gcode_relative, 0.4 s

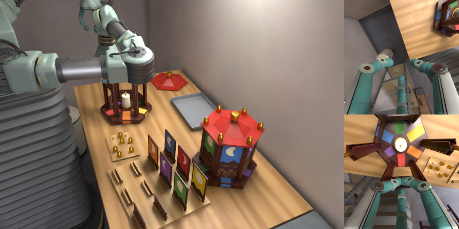R 378 -101 181, -8 -2 -100, -48 -88 6, 1, tips 0 -8 146, 7 2 146, -9 6 146. L 451 222 283, 0 0 -100, 0 -100 0, 43, tips 0 30 147, 25 -15 147, -25 -15 147. Base. Camera 60 -1008 713, 46 66 -60, 83 -55 4

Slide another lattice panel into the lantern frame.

T1 G91 G1 X1.9 Y-0.3 Z-43.4 A-0.5 B14.1 C-0.1 S0.0
T1 M100 (thumb) 0.0 -1.3 1.1
T1 M100 (index) 1.3 0.6 1.1
T1 M100 (middle) -0.6 0.9 0.5
T2 G91 G1 X0.0 Y0.0 Z0.0 A0.0 B0.0 C0.0 S43.6
